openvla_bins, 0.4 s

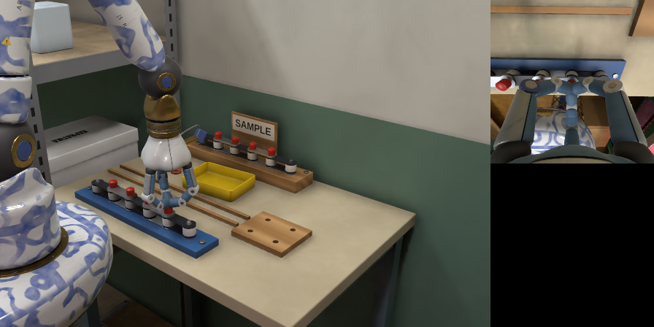R -143 81 1005, 0 91 42, 36 39 -85, 0, tips 0 -6 131, 5 4 132, -6 2 131. Base. Camera 536, 0 -92 -40

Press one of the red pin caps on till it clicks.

128 126 127 128 128 128 21 128 127 128 129 128 128 127 128 127 128 128 128
